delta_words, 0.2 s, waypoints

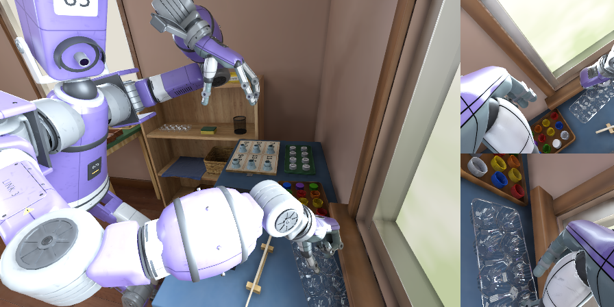R 165 423 286, 23 94 -25, 74 0 68, 20, tips 15 22 124, 15 70 126, 6 43 74, -10 40 66. L -14 112 485, 0 100 0, -97 0 25, 96, tips 15 12 123, 21 -106 124, 4 -106 125, -13 -107 122. Base. Camera 492, -4 46 89, 100 8 0

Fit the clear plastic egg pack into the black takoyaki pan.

R down 3 ccw 1 open 1t500500500i500500500m500500500r500500500 L right 0
